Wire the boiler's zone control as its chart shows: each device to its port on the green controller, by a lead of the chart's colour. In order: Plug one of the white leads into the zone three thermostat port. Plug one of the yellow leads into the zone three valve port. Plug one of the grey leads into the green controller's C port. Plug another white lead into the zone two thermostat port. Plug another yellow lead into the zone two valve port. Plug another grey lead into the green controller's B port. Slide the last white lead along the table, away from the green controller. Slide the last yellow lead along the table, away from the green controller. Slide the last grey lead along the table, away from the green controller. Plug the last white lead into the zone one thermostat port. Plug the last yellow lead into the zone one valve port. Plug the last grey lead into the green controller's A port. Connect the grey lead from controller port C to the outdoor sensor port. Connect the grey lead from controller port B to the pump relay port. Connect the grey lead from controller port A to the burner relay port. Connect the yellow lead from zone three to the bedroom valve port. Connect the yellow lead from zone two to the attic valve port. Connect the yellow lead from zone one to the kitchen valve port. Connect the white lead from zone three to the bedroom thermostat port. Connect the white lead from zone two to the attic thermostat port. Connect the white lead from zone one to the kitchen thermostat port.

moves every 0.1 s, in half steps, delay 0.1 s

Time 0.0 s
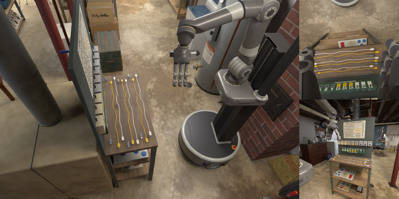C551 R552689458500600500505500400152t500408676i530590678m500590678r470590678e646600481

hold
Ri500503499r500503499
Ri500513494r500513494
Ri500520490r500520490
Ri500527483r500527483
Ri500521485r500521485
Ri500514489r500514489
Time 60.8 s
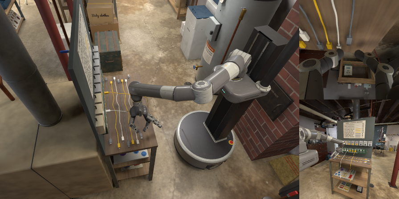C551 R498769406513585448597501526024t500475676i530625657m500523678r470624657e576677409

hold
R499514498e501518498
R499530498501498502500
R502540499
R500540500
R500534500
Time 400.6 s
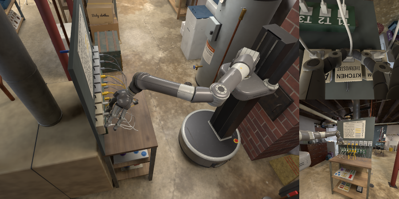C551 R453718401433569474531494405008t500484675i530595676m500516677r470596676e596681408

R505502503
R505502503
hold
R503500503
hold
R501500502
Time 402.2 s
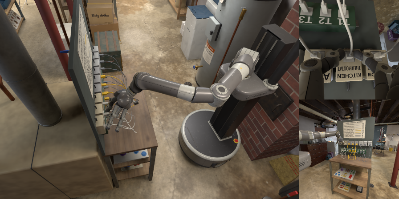C551 R453718402432569474530493405020t500477675i530617663m500521678r470617664e597681407

R523474516m500501500r500505496
R536458532r500505496e524480483
R539450545t500501500m500499500r500505496e522476483
R538452548t500496500m500504500
R528464540t500490500m500510500
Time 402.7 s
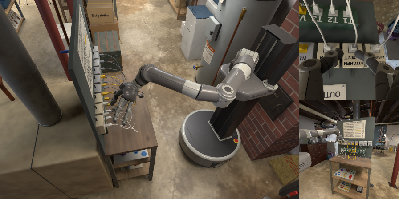C551 R461708409432568474530494405025t500475676i530624657m500523678r470623659e602677404

R519482530
R518480535501502498500
R526470549501502496500
R535460567501500496500e503466503
R540456578503500495500
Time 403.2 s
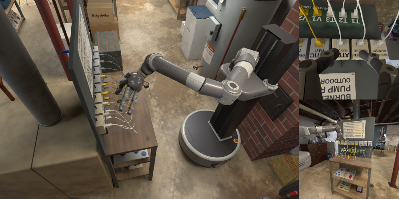C551 R468700421433570474530493405045t500465676i530624657m500533678r470625657e605669402

R543452581502500493500
R544450583502502493500
R544450585502502493500e496454516
R544452583e493458519
R544452583501502496500
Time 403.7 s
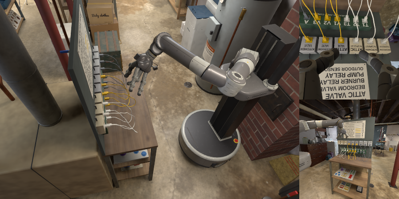C551 R480687444436573476529494404045t500465676i530624657m500533678r470625657e605656405

R544450585502502493500
R544450585502500493500
R544452585500500494500e486454533
R544450585500502494500e487456535
R542452584503502495500
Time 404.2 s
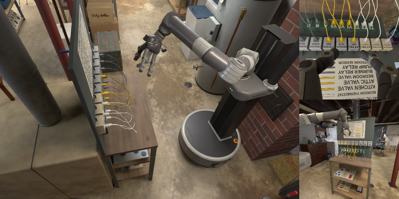C551 R493673467439576477528493404045t500465676i530624657m500533678r470625657e603642412

R537456575503502495500
R532464562
R522474544501500496500
R516484527
R507492511
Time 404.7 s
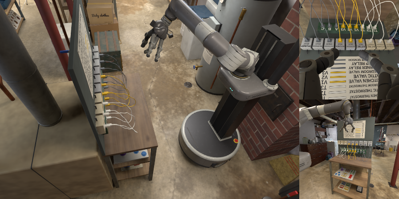C551 R502663484442578478527493404045t500465676i530624657m500533678r470625657e601631421

R501498504
hold
hold
hold
hold
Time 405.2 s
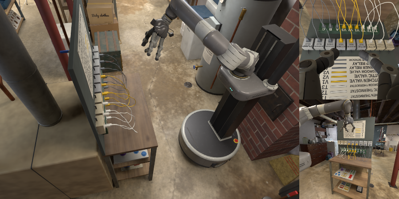C551 R503663485442578478527493404045t500465676i530624657m500533678r470625657e601630422

hold
hold
hold
hold
hold
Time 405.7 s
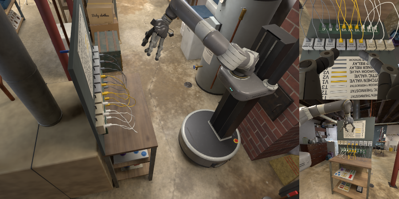C551 R503663485442578478527493404045t500465676i530624657m500533678r470625657e601630422

done
